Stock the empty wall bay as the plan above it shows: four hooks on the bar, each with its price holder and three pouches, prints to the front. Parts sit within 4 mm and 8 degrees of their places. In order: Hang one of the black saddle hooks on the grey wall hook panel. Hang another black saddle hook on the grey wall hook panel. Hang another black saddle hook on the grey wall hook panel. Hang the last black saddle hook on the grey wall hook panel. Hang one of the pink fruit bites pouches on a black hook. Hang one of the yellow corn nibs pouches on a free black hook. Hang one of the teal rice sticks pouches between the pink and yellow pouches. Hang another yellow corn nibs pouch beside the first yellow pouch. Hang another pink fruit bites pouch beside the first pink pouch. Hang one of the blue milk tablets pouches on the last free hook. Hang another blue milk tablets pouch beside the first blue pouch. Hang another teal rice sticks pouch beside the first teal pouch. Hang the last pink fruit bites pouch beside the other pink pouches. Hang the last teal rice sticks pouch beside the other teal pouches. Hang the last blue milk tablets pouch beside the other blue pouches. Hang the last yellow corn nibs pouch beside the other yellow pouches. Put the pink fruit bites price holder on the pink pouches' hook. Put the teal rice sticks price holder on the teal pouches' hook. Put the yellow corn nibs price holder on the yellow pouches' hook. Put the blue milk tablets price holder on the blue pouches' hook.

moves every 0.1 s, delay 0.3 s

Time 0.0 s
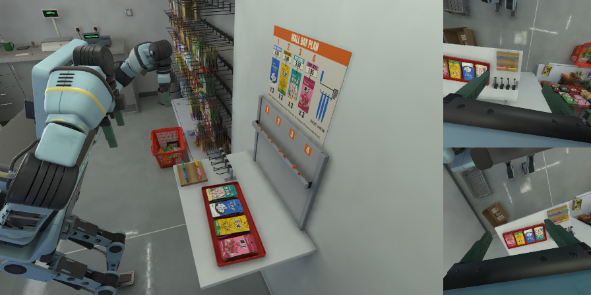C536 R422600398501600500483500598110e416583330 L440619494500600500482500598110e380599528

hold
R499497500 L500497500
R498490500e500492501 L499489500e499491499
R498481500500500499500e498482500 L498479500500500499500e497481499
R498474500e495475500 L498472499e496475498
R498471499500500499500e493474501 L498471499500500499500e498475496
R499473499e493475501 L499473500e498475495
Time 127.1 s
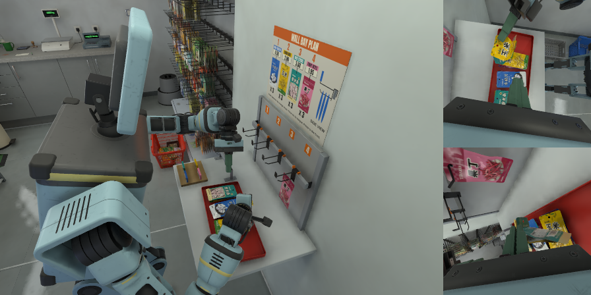C536 R526680397527561574495578438002e474692306 L507664425501588452401493486000e456650496

R494501473499508500500e482501482 L512519484500497495500
R495501473500507500500e482500482 L513518484500497494500
R495502476500506500500 L512520484499497494500
R496502480500506500500 L511519485499497494500
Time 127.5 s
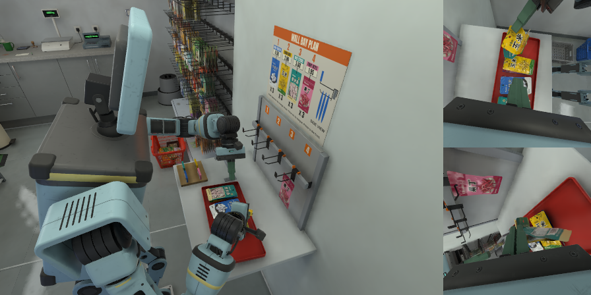C536 R524679385537563569486577438002e467692298 L511670419508587451401500484000e456654493

R497501486500504500500 L510515487500498494500
R498501491500503500500 L509514489500498495500
R499500495 L507510492
L504507495500499498500
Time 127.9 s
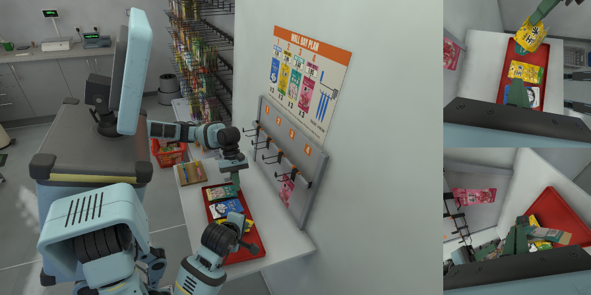C536 R522680376543563565480577439002e460692291 L516677413516586451402507480000e456659489

hold
hold
hold
hold
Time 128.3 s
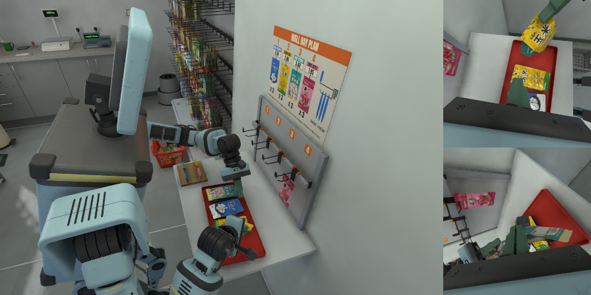C536 R521680372545563563478577440002e458692289 L519683409523585452404513477000e456661487

hold
hold
hold
hold
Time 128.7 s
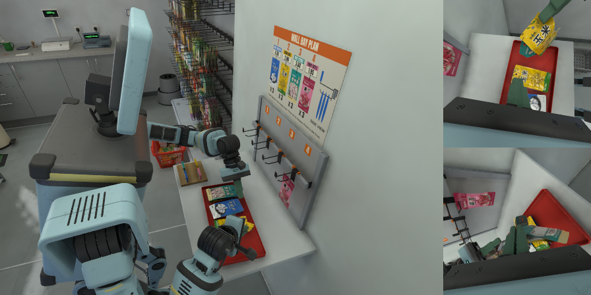C536 R521680372545563563478577440002e458692289 L519683409523585452404514477000e456662487

hold
hold
hold
hold
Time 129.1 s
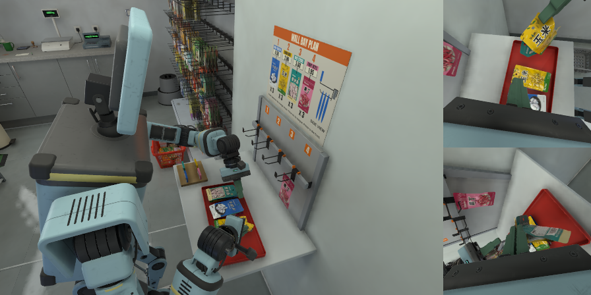C536 R521680372545563563478577440002e458692289 L519683409523585452404514477000e456662487

hold
hold
hold
hold
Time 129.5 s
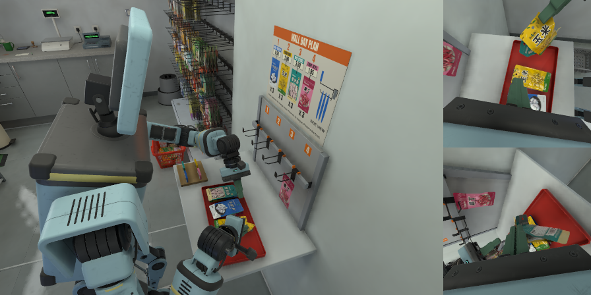C536 R521680372545563563478577440002e458692289 L519683409523585452404514477000e456662487

hold
hold
hold
hold
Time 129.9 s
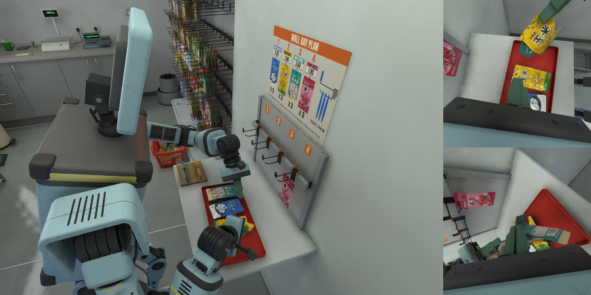C536 R521680372545563563478577440002e458692289 L519683409523585452404514477000e456662487

hold
hold
hold
hold
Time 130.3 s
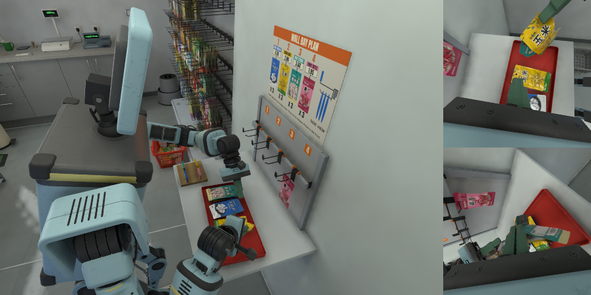C536 R521680372545563563478577440002e458692289 L519683409523585452404514477000e456662487

hold
hold
hold
hold
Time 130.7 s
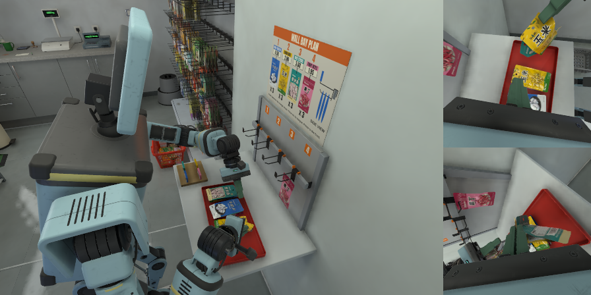C536 R521680372545563563478577440002e458692289 L519683409523585452404514477000e456662487

hold
hold
hold
hold
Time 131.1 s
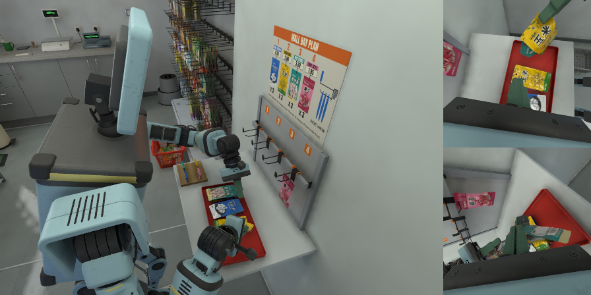C536 R521680372545563563478577440002e458692289 L519683409523585452404514477000e456662487

hold
hold
hold
hold
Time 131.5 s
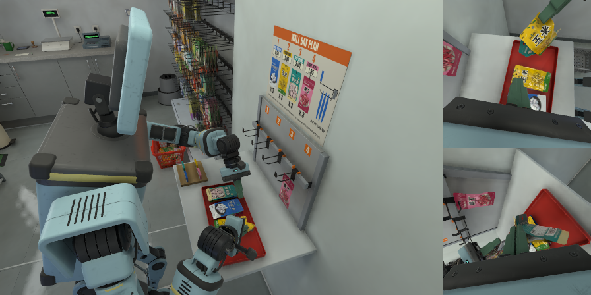C536 R521680372545563563478577440002e458692289 L519683409523585452404514477000e456662487

hold
hold
hold
hold
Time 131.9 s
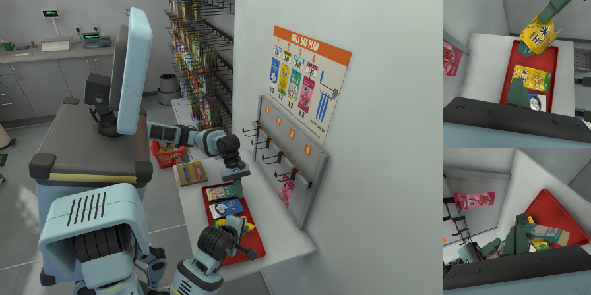C536 R521680372545563563478577440002e458692289 L519683409523585452404514477000e456662487

hold
hold
hold
hold
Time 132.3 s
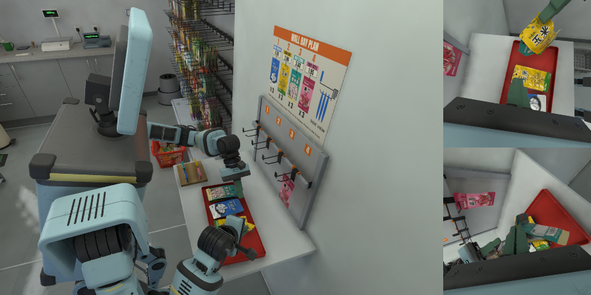C536 R521680372545563563478577440002e458692289 L519683409523585452404514477000e456662487

hold
hold
hold
hold
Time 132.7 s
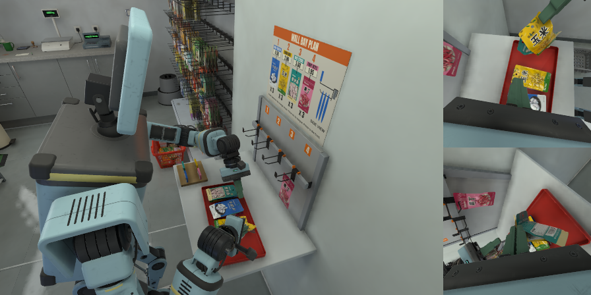C536 R521680372545563563478577440002e458692289 L519683409523585452404514477000e456662487

hold
hold
hold
hold
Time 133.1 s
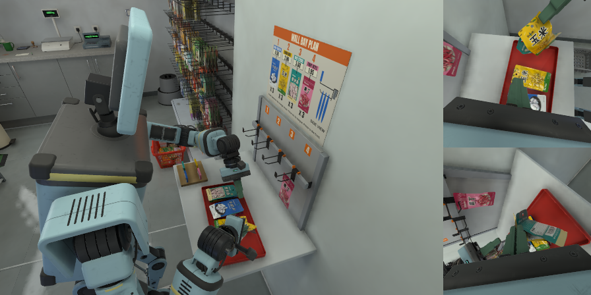C536 R521680372545563563478577440002e458692289 L519683409523585452404514477000e456662487

hold
hold
hold
hold
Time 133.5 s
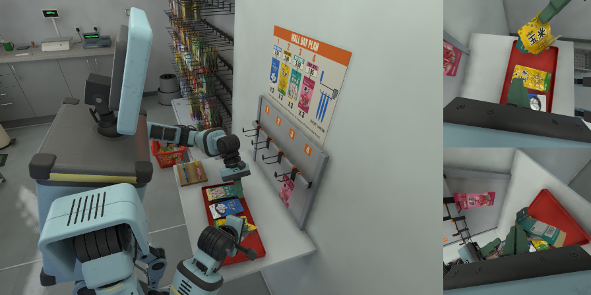C536 R521680372545563563478577440002e458692289 L519683409523585452404514477000e456662487

hold
hold
hold
hold
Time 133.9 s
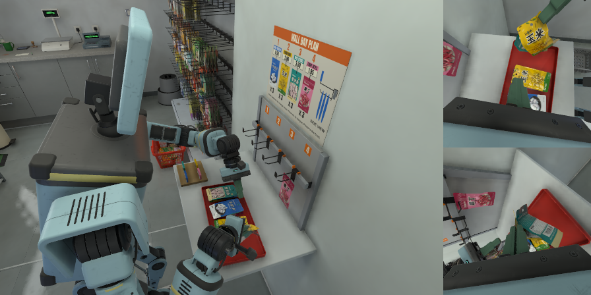C536 R521680372545563563478577440002e458692289 L519683409523585452404514477000e456662487

hold
hold
hold
hold
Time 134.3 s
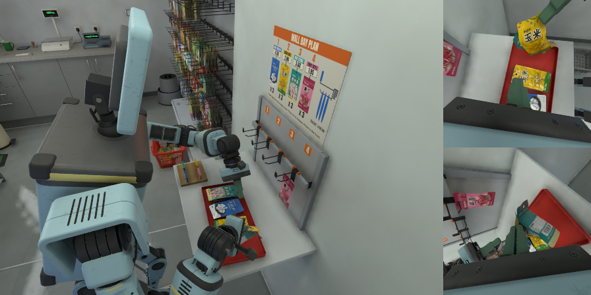C536 R521680372545563563478577440002e458692289 L519683409523585452404514477000e456662487

hold
hold
hold
hold
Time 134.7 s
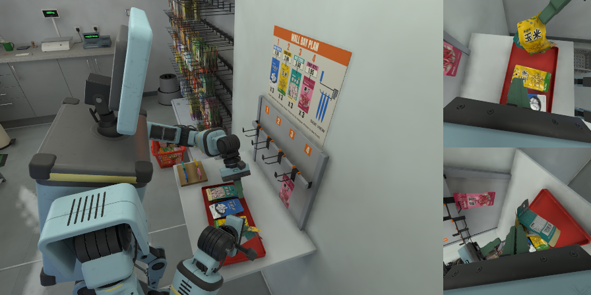C536 R521680372545563563478577440002e458692289 L519683409523585452404514477000e456662487

hold
hold
hold
hold
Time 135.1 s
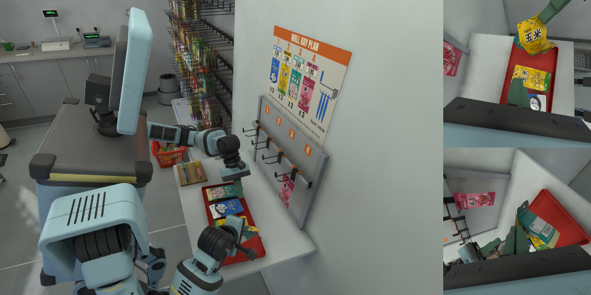C536 R521680372545563563478577440002e458692289 L519683409523585452404514477000e456662487

hold
hold
hold
hold
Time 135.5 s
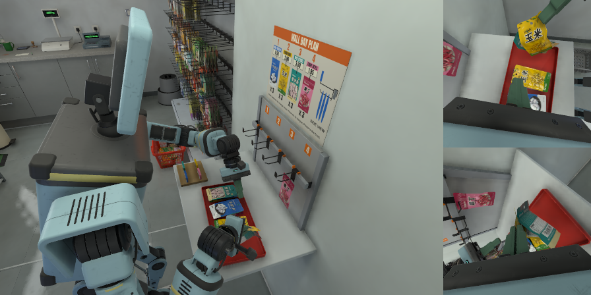C536 R521680372545563563478577440002e458692289 L519683409523585452404514477000e456662487

hold
hold
hold
hold
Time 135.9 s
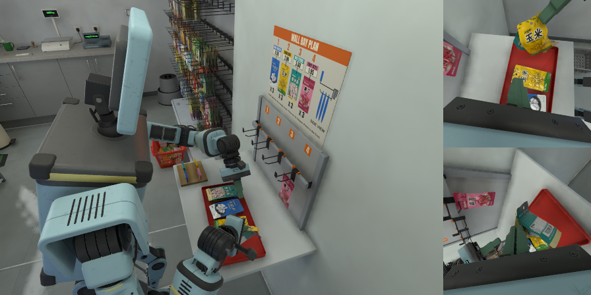C536 R521680372545563563478577440002e458692289 L519683409523585452404514477000e456662487

hold
hold
R499502503
R498504505
